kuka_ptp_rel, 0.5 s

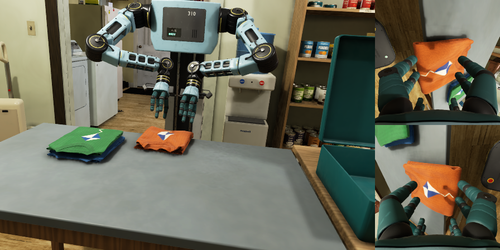R joints 56 29 -116 130 8 -94 -65, 299 -60 93, 56 3 -83, -83 3 -56, 74, tips 18 -45 131, 19 45 131, -19 45 131, -19 -45 131. L joints 57 33 -117 130 6 -88 -69, 309 65 88, 55 -7 -83, 83 -3 55, 75, tips 19 46 131, 19 -45 131, -19 -45 131, -19 45 131. Torso joints 806. Base. Camera 1447 208 413, -95 -11 -30, -14 99 6

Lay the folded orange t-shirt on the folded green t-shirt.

R: PTP_REL {A1 -5.05, A2 -4.95, A3 -7.79, A4 -5.62, A5 -14.33, A6 -5.98, A7 5.59}
R: GRIP(74.8)
L: PTP_REL {A1 -5.77, A2 -4.29, A3 -7.18, A4 -4.49, A5 -16.06, A6 -6.38, A7 5.90}
L: GRIP(75.1)
